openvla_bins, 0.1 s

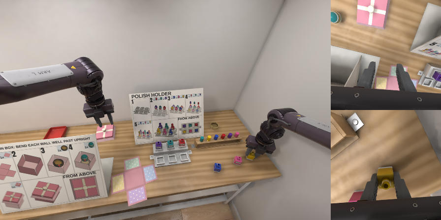R 460 238 724, 0 74 67, 93 24 -26, 29. L -284 62 647, 0 74 68, 95 -21 23, 40. Base. Camera 698, 0 -74 -68

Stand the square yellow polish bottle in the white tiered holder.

122 119 119 128 119 119 0 128 128 128 128 128 128 93 128 128 128
